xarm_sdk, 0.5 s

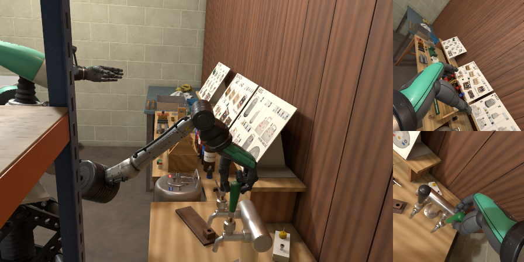R 364 -735 1118, -1 1 -100, 90 -44 -1, 19, tips 16 30 124, 24 62 125, 6 66 125, -10 40 65, -21 39 59. L 474 147 1277, 72 -69 -8, -69 -72 2, 96, tips 15 12 123, 21 -106 124, 4 -106 125, -13 -107 122, -28 -104 102. Base. Camera -180 -1202 1494, 62 72 -31, 77 -64 6
right.set_servo_cartesian([364.2, -734.7, 1118.4, -179.2, -0.5, 63.9])
right.set_gripper_position(172)
right.move_thumb(15.8, 29.7, 123.8)
right.move_index(23.6, 62.1, 124.7)
right.move_middle(6.1, 66.1, 125.3)
right.move_ring(-10.3, 40.3, 65.2)
right.move_little(-21.3, 39.2, 58.7)
left.set_servo_cartesian([474.3, 146.5, 1277.2, 164.4, -85.4, -28.4])
left.set_gripper_position(850)
left.move_thumb(15.0, 12.0, 123.1)
left.move_index(21.1, -105.7, 124.2)
left.move_middle(4.0, -106.2, 125.3)
left.move_ring(-12.6, -106.9, 121.5)
left.move_little(-28.1, -104.4, 102.2)
base.move(0.0, 0.0, 0.0)

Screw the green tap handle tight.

right.set_servo_cartesian([363.4, -734.2, 1119.7, -179.3, 0.4, 9.2])
right.set_gripper_position(30)
right.move_thumb(15.9, 42.1, 120.7)
right.move_index(22.5, 57.8, 123.4)
right.move_middle(6.0, 57.1, 122.3)
right.move_ring(-10.2, 40.3, 59.6)
right.move_little(-20.6, 39.8, 55.0)
left.set_servo_cartesian([474.4, 146.6, 1277.3, 164.4, -85.3, -28.4])
base.move(-0.2, -0.1, 0.0)
